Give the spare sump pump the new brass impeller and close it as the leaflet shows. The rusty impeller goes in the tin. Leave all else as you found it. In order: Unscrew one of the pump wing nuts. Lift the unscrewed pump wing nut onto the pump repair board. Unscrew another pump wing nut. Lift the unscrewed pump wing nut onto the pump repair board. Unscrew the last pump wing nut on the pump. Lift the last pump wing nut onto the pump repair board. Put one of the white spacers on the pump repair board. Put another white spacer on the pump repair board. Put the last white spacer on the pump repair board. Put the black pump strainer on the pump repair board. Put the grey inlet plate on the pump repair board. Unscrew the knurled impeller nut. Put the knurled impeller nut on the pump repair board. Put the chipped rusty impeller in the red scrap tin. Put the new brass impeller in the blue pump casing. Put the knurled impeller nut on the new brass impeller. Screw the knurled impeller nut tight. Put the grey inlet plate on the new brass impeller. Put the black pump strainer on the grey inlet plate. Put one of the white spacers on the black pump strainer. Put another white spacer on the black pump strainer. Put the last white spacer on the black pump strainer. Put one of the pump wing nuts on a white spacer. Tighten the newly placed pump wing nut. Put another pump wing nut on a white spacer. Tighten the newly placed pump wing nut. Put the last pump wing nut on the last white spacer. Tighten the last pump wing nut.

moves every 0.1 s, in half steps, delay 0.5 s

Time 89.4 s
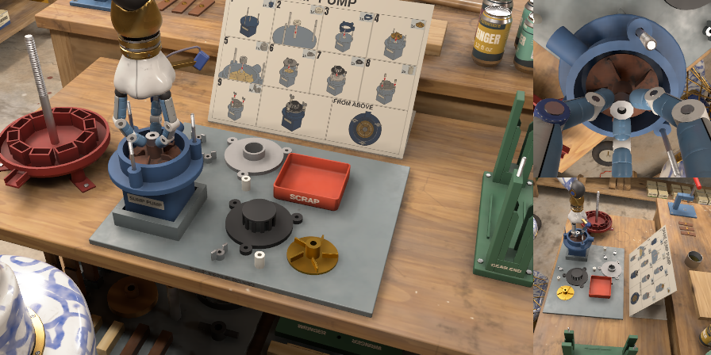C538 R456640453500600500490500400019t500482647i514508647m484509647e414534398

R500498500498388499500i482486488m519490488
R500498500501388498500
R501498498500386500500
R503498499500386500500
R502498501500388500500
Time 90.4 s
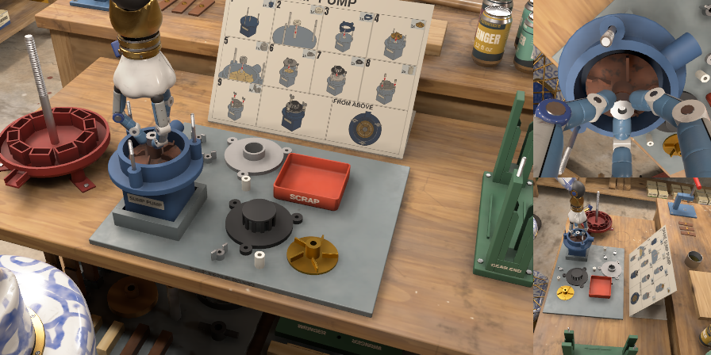C538 R456640453500600500599500517015t500485647i513509646m486508646e423532393

R500498500500386500500i482485487
R500498500501386498500
R500498500501388498500
R500496500498388499500
R500498500498386499500
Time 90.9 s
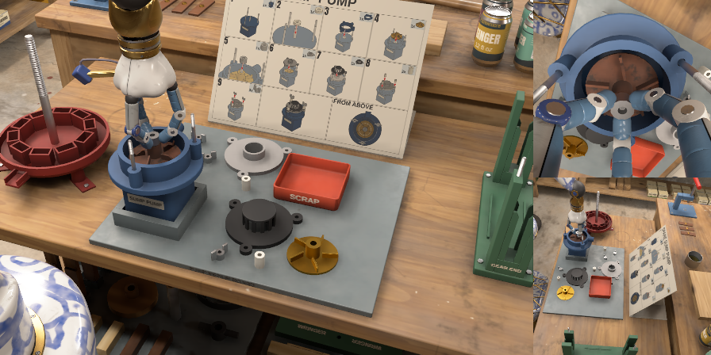C538 R456640453500600500531500595015t500485647i513509646m486508646e427532392

R501498498500386500500
R501496498500388500500
R501498498501388498500
R501498498501386498500
R501498498498394499500
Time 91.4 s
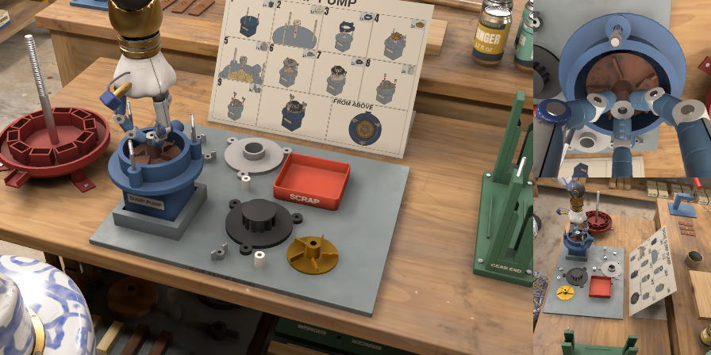C538 R456640453500600500431500572015t500485647i513508646m486508646e431532390

R501498498498436499500
R501498498500478500500i483484487
hold
hold
Rt500513494i486489491m515492492
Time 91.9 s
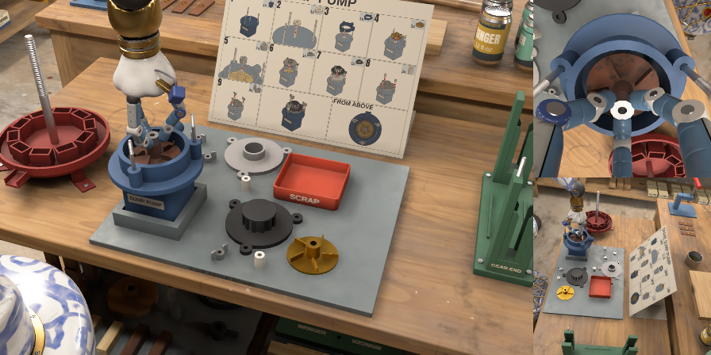C538 R456640453500600500404500472015t500485647i513508646m486508646e435532388

R501498498500504500500t500504498i495496497m505497497
R501498498500506500500t500499500i501500500m499500500
R501498498500508500500t500499500i501500500m499500500
R501498498500518500500t500498500i501501500m499501500
R501498498500536500500i502501500m499501500
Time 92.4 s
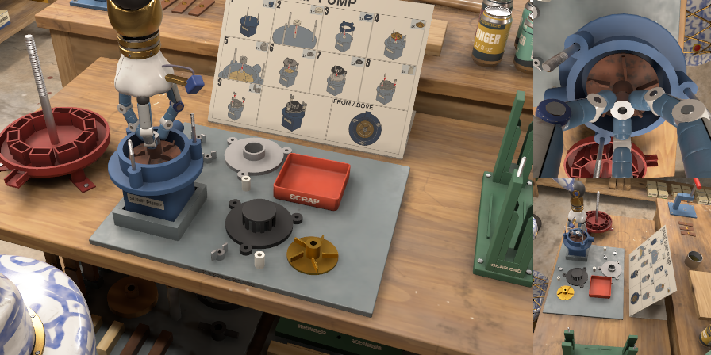C538 R456640453500600500416500445015t500485647i513508646m486508646e436532388

R500500500500568500500t500494499i505502499m496502499
R499500502502594501500t500494499i505502500m494503499
R500500500502606501500t500495500m496502500
R500500500501608503500
R500500500499608502500
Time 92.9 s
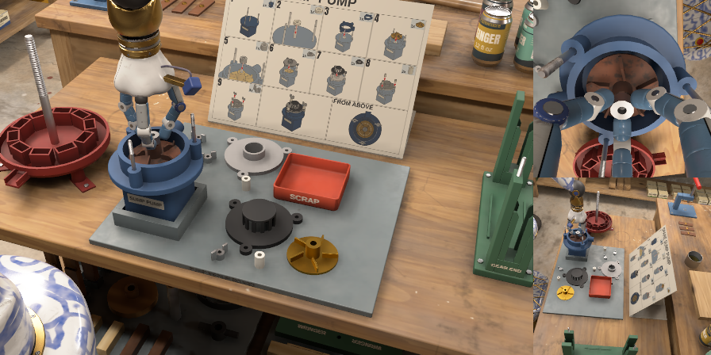C538 R456640453500600500410500455020t500482647i515509646m483510647e436532388

R500498500500608500500i501501500m501500500
R500498500500608500500
R500500500502608501500
R500500500502610501500
R500500500499608502500
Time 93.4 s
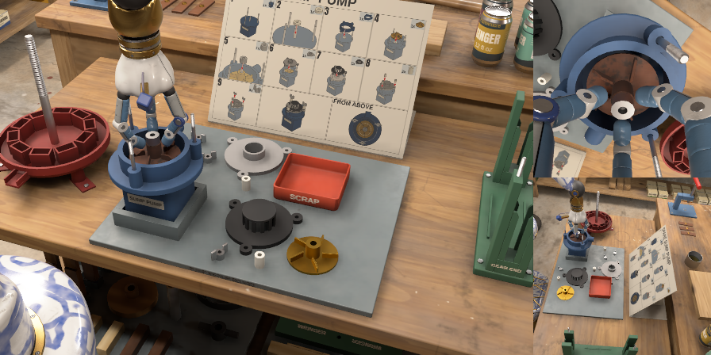C538 R456640453500600500410500544032t500476647i520511646m479512646e433531389

R500500500499608502500
R500500500502608501500
R500498500502608501500
R500498500500610500500
R500500500499608502500
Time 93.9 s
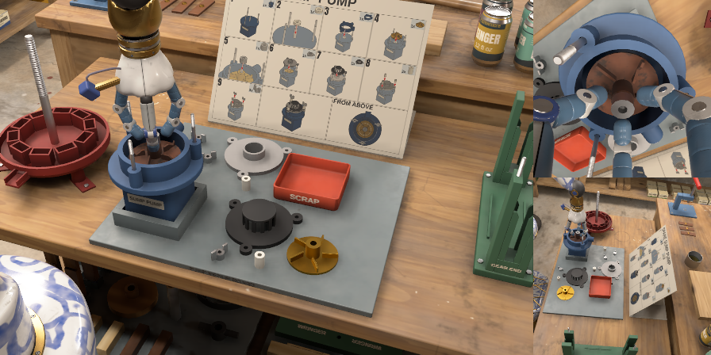C538 R456640453500600500493500600032t500476647i521512646m479512646e429531390

R500500500502608501500e479502509
R500500500500608500500
R498500499500608500500
R500500500500608500500
R501500498502608501500
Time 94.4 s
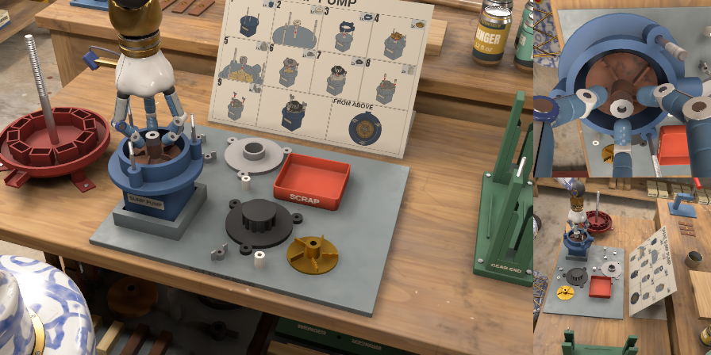C538 R456640453500600500583500556032t500476647i521512646m479512646e426532392

R500500500502608501500
R500500500499608502500
R500500500499608502500
R500500500500608500500
R500500500500608500500
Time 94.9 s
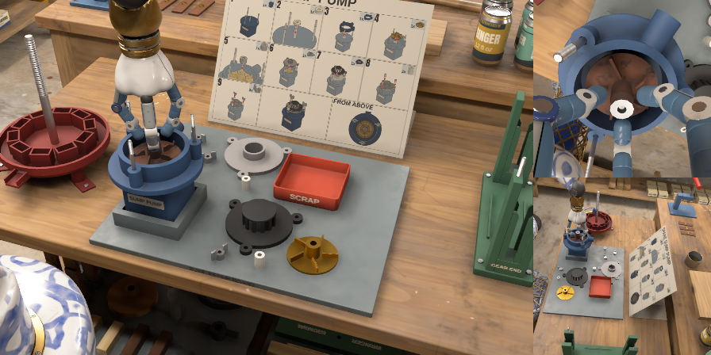C538 R456640453500600500590500457032t500476647i521512646m479512646e421532394

R500500500500600500500
R500500500500562500500
R498500499500522500500
hold
hold
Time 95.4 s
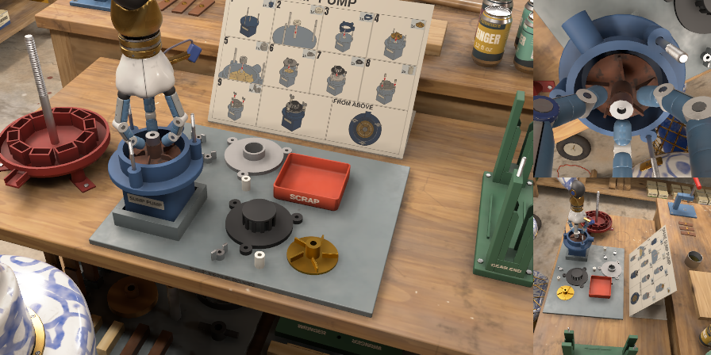C538 R456640453500600500508500400032t500476647i521512646m479513646e416533397

R500498500500498500500t500503500i498499500m502498500
R500498500500496500500t500509500i493496500m507496500
R500500500500494500500t500505500i497498500m503498500
R500500500500490500500t500506497i493496497m507496497
R500500500500476500500t500511495i487492493m513492493
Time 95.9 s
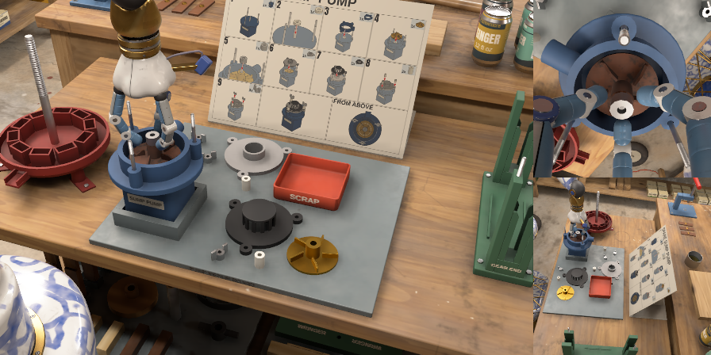C538 R456640453500600500470500405032t500476647i521512646m479512646e413534398

R500500500500456500500t500516492i481489489m519488489
R500498500500428500500
R500498500500402500500i484489490m518490490
R500498500500392500500
R500498500501390498500
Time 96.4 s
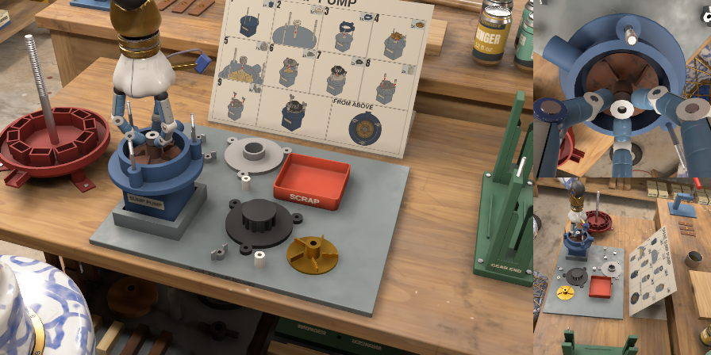C538 R456640453500600500477500403018t500483646i515509645m485509645e413534398

R500498500501390498500
R500498500500390500500
R500498500500390500500
R500498500501390498500
R500498500500390500500
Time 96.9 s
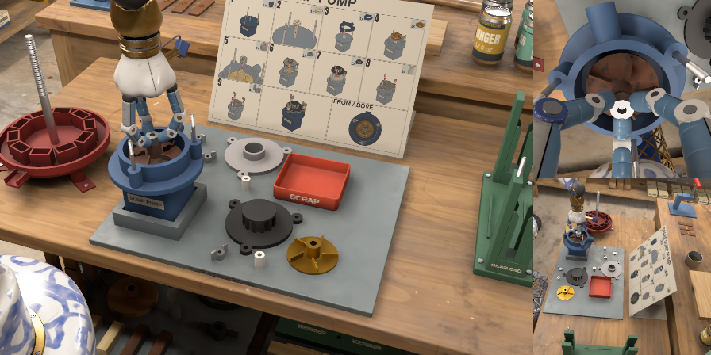C538 R456640453500600500555500417015t500484645i513509645m486508645e418533396

R500498500498390499500i485488490
R500498500500388500500
R500498500500388500500
R500498500500390500500
R500498500500390500500
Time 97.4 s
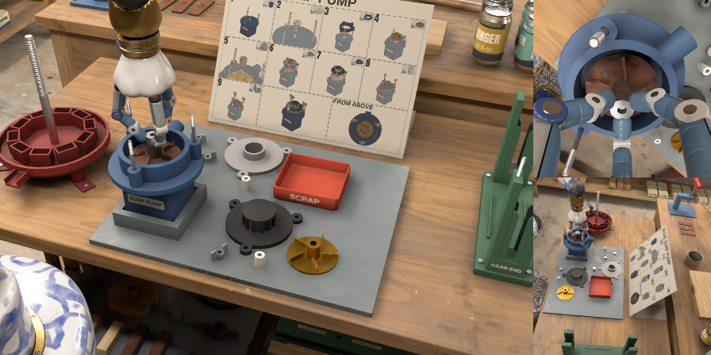C538 R456640453500600500600500508015t500484645i513509645m487508645e422532393

R500498500501390498500
R501498498501390498500
R501498498498390499500
R501498498498390499500
R501498498500390500500
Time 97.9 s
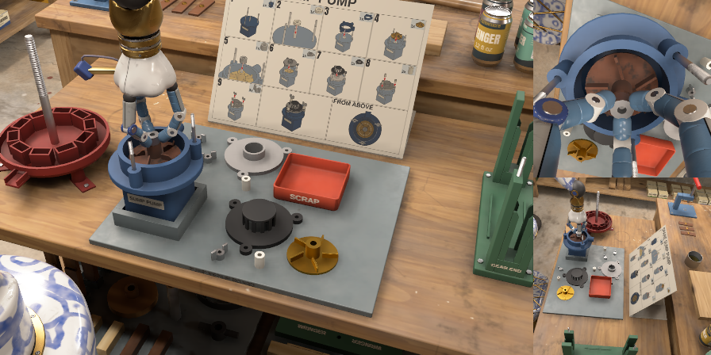C538 R456640453500600500541500591015t500484645i513508645m487508645e427532392

R501498498500388500500i485487490
R501498498498390499500
R501498498498390499500
R501498498500390500500
R501498498500390500500
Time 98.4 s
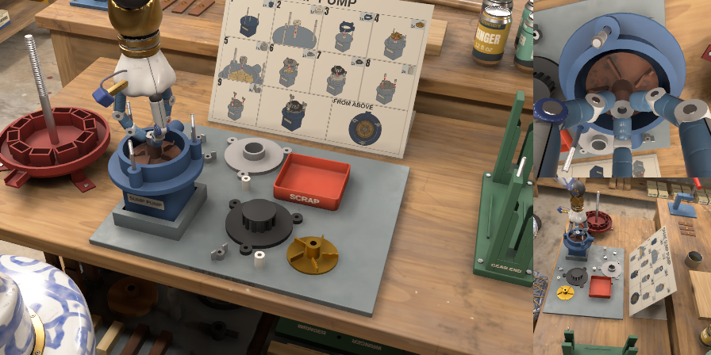C538 R456640453500600500441500581015t500485645i513509645m487508645e430531390

R501498498501390498500
R503498499501398498500
R503498499500436500500
hold
R503498499500498500500
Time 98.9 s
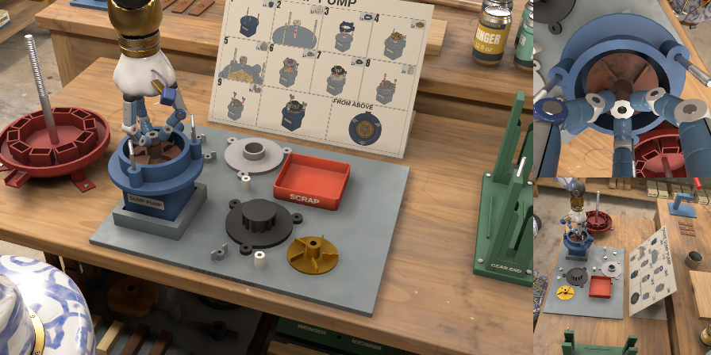C538 R455640453500600500401500488015t500485645i513508645m487508645e434532389

hold
R500500500500500500500
hold
hold
hold
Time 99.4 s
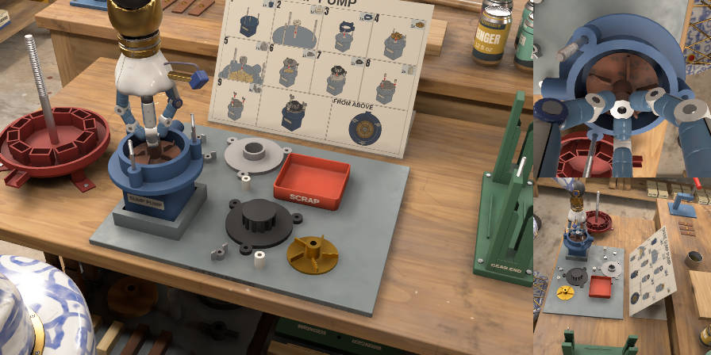C538 R455640453500600500425500433015t500484645i513508645m487508645e437532387

R503498499500502500500t500512494i487489492m515491491
R503498499500504500500t500505498i495495497m507496497
R503498499t500499500i501500500m499500500
R503498499500506500500t500499500
R503498499500520500500t500498500i501501500m499501500
R500500500500536500500t500498500i502501500m499501500
R500500500500566500500t500496500i503502500m498501500
R500500500500594500500t500497500i502501500m498501499
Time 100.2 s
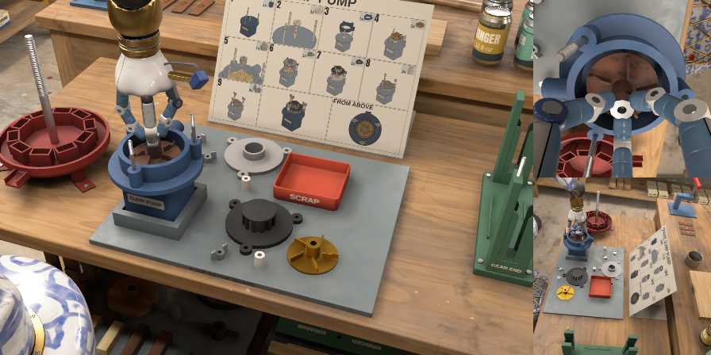C538 R455640453500600500425500434016t500484646i513508645m486508646e437532387

R500500500500606500500i502501500m497501499
R500500500500608500500t500498500i502501500m497501500
R500498500499608502500i503501501
R500498500501608503500t500498501
R500500500502608501500
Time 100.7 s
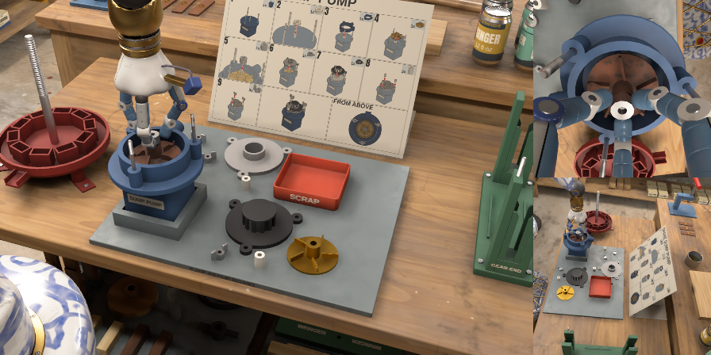C538 R456640453500600500408500460023t500481646i516510645m483510646e435532388

R500500500500610500500
R500500500500608500500
R500500500500608500500
R500498500501608503500
R500498500501608503500
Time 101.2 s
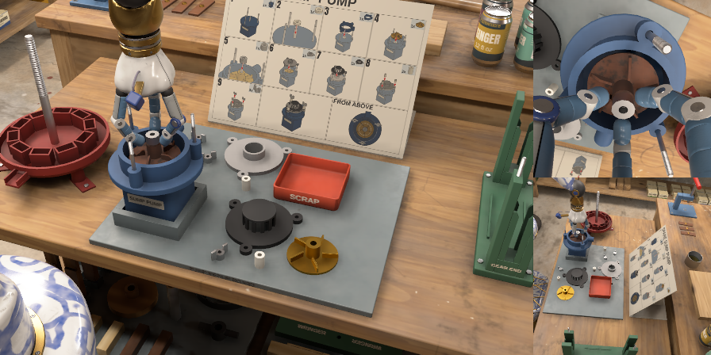C538 R456640453500600500419500558029t500477646i519511646m480511646e432531389

R500500500500608500500
R500500500500608500500
R500500500500608500500
R501500498500610500500
R500500500502608501500
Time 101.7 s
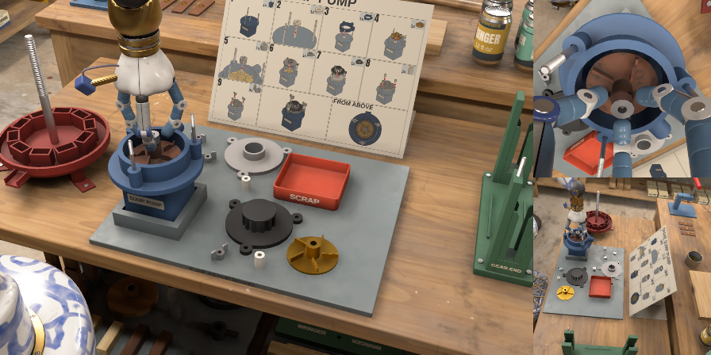C538 R456639453500600500509500600030t500476647i520512646m480512646e428531391

R500500500502608501500
R500500500499608502500
R500500500499608502500
R500500500500608500500
R500500500500608500500
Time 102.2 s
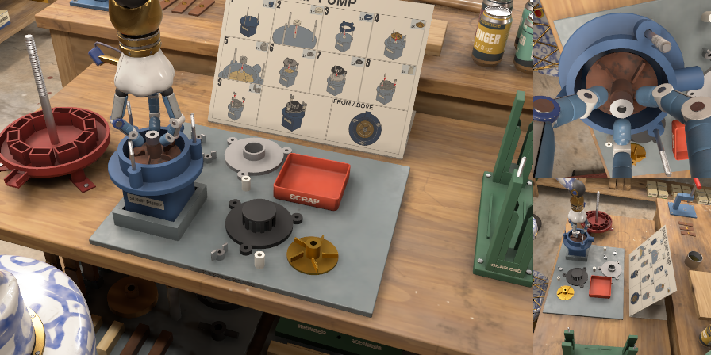C538 R456640453500600500591500542030t500476647i520512646m480512646e425532392

R498500499500608500500
R500500500500608500500
R500500500500610500500e474506511
R500500500500602500500
R500498500500562500500
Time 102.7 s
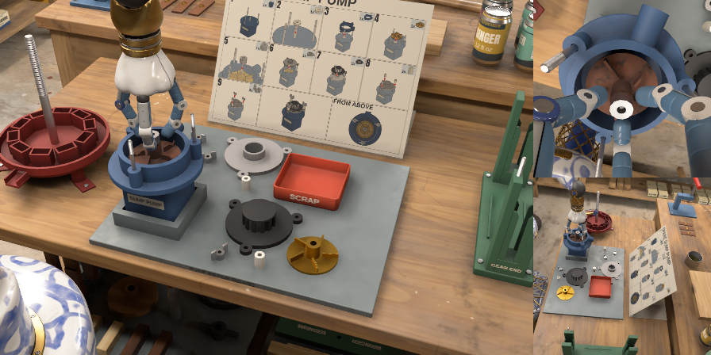C538 R456640453500600500582500443030t500476647i520512646m480512646e421532394

R501500498500520500500
R500500500
hold
Rt500504500i498499501m501499501
Rt500506500i494496501m506497501
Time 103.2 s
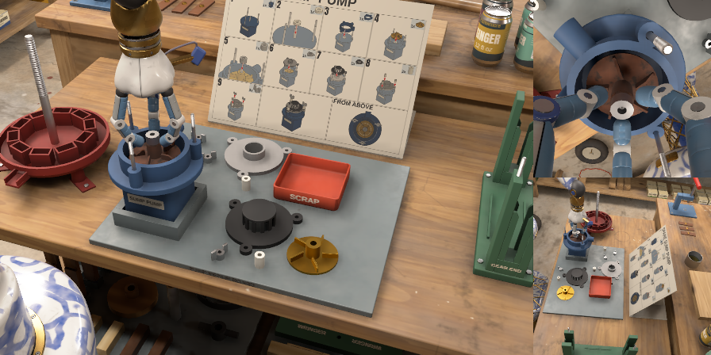C538 R456640453500600500494500400030t500476647i520512646m480512646e415534397

R500500500500498500500t500506500i491495500m509495501
R500500500500494500500t500506500i494497500m505497500
R500500500500490500500t500502499i498499499m502499499
R500500500500476500500t500506497i491495495m509495495
R500500500500456500500t500512494i484490490m517491490
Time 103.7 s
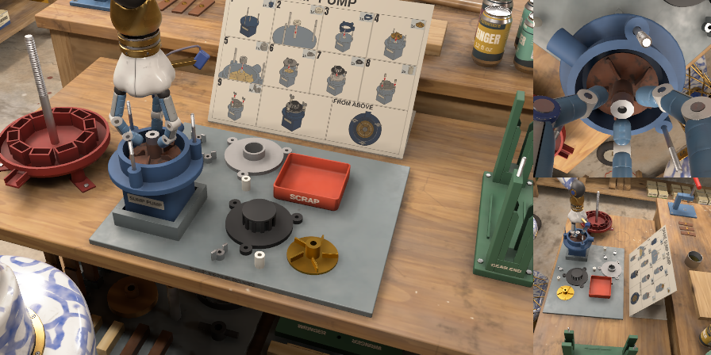C538 R456640453500600500485500401030t500477647i520511647m480512646e415534397

R500498500500430500500t500516492i480487487m521489487
R500498500501406498500t500515492i480487487
R500498500501394498500
R500498500500392500500i481487487
R500498500500392500500
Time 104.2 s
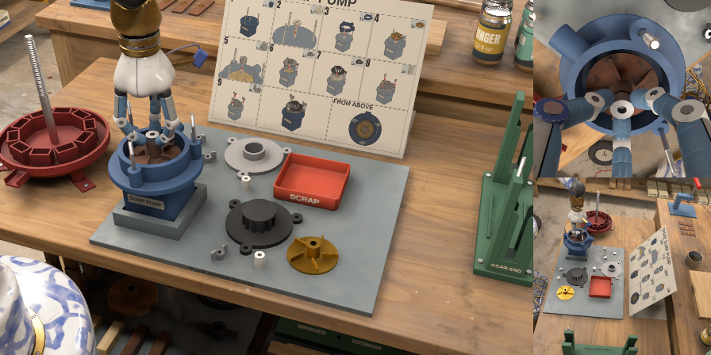C538 R456640453500600500496500400017t500483647i514509647m485508647e415533397

R500496500500392500500
R500496500500392500500
R500498500500392500500
R500496500500392500500
R500496500501392498500
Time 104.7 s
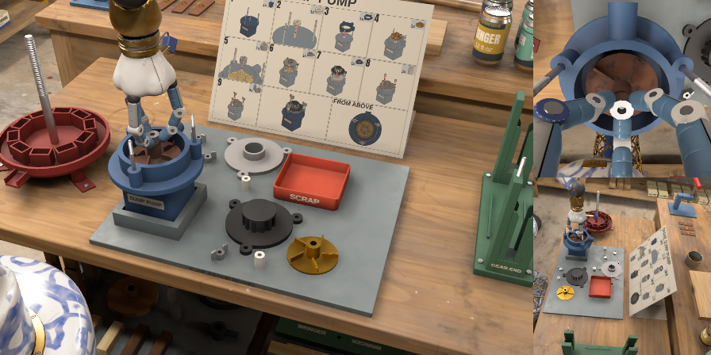C538 R456640453500600500574500432015t500485646i513509646m486508646e420532395

R500498500501392498500
R501496498498392499500i482486488
R501496498498392499500
R500498500500392500500
R500496500500392500500
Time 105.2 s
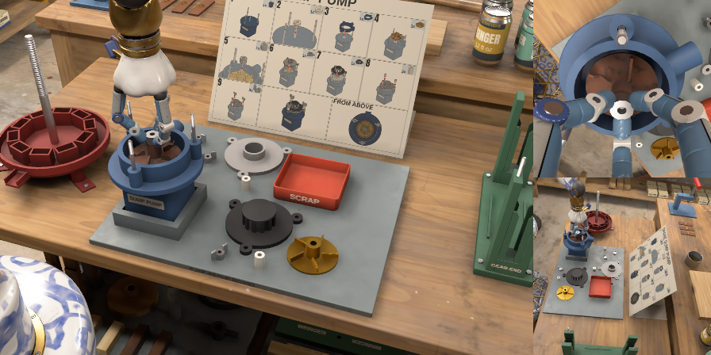C538 R456640453500600500596500529015t500484646i513509646m486508646e424532393

R501496498498392499500
R501498498498392499500
R501496498500392500500
R501496498500392500500
R501498498501392498500
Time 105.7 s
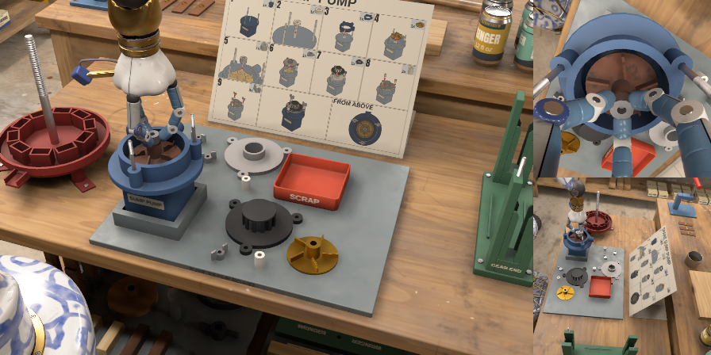C538 R456640453500600500524500597015t500484646i513508646m487508646e428532391

R501496498500394500500
R501496498498392499500
R503498499499392497500
R501496498501392498500
R501496498500392500500i482485487
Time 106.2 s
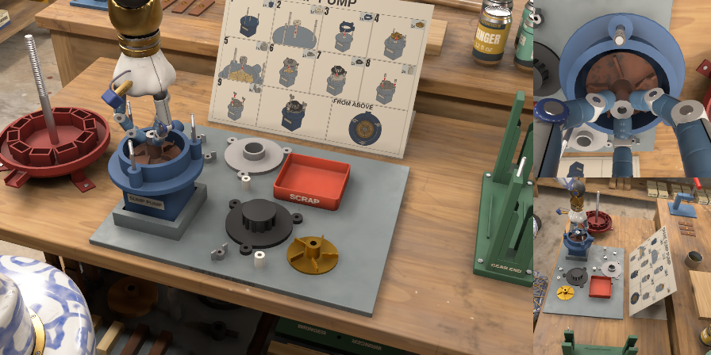C538 R456640453500600500428500570015t500485646i513508647m487508646e431532389

R503498499498400499500
R503498499500440500500
R502496501500480500500
hold
hold
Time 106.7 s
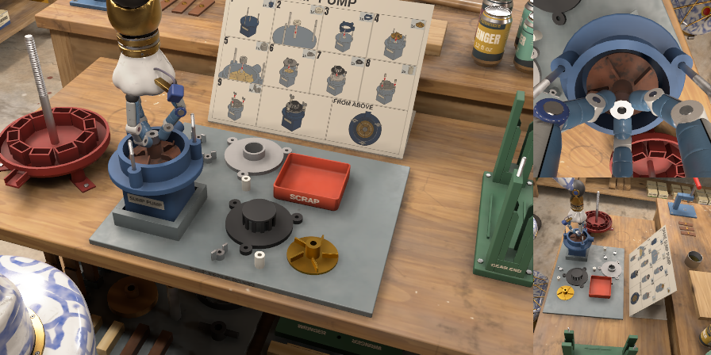C538 R455640453500600500403500474015t500484646i513508647m487508646e435532388

Rt500508496i491492494m510495495
Rt500499500i499500500m500499500
R503498499502504501500i501500500m499500500
R501498498502508501500t500498500i501500500m499500500
R500498500500520500500t500498500i502500499m499501499
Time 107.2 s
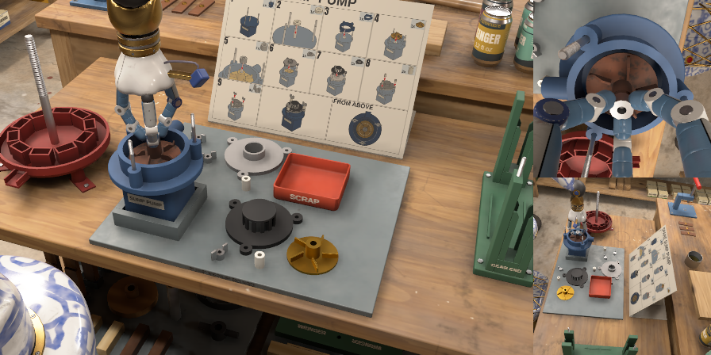C538 R456640453500600499427500432015t500484646i513508646m487508646e437532387

R500500500500536500500t500497500i502501500m499501499
R500500500500566500500t500495500i506503500m496503499
R500500500500594500500m496502500
R499500502500606500500t500497500
R500500500500610500500
R500498500502610501500i501500500
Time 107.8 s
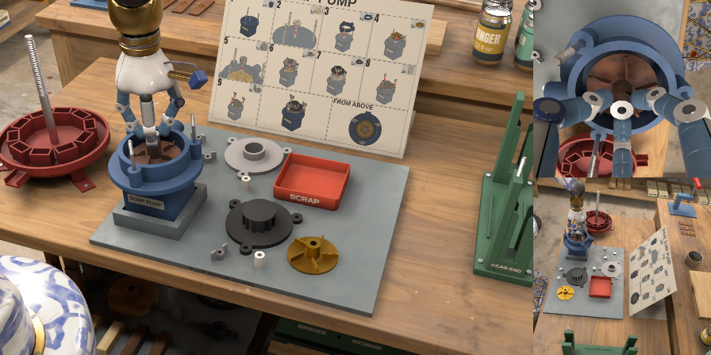C538 R456639453500600500419500441021t500481646i515509647m483510647e436532387

R498498499502608501500
R500500500499608502500
R500500500499608502500
R500500500502608501500
R500498500502610501500
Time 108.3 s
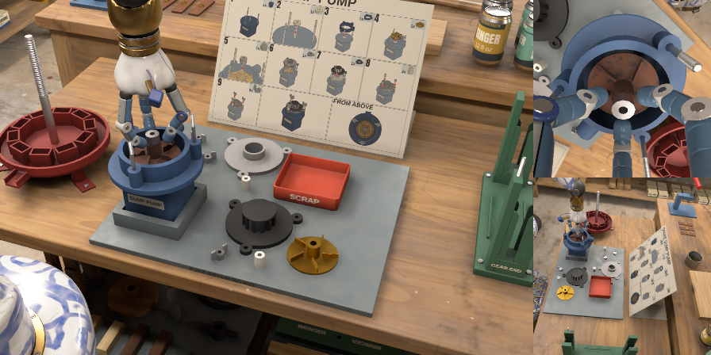C538 R456639453500600500404500529031t500477646i520512647m480512646e433532389

R500500500499608502500
R500500500499608502500
R500500500500608500500
R500500500500608500500
R500500500502608501500
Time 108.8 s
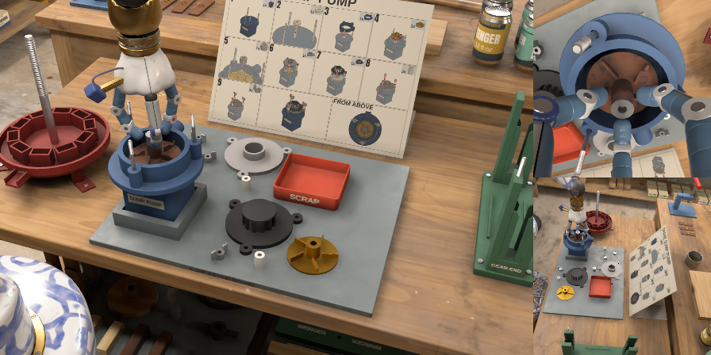C538 R456639453500600500477500597031t500476646i521512647m480512646e430531390

R500498500502608501500
R498498499500608500500
R500500500500608500500
R500500500500608500500
R500500500500608500500
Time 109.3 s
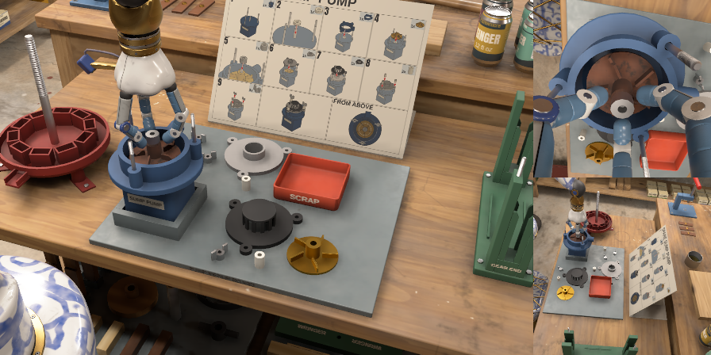C538 R456639453500600500572501569031t500476646i521512647m480512646e427532392

R500500500500608500500
R500500500502608501500e478502511
R500500500502608501500
R498500499500608500500
R500500500500608500500
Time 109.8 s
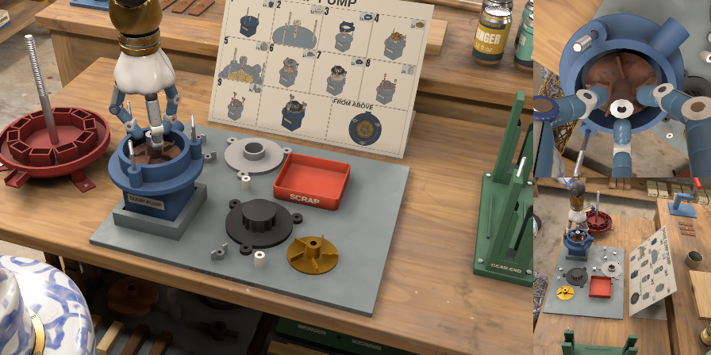C538 R456639453500600500596500473031t500476646i521512647m480512646e423532393

R500500500500600500500
R500500500500562500500
R500500500500520500500
hold
R500500500500500500500
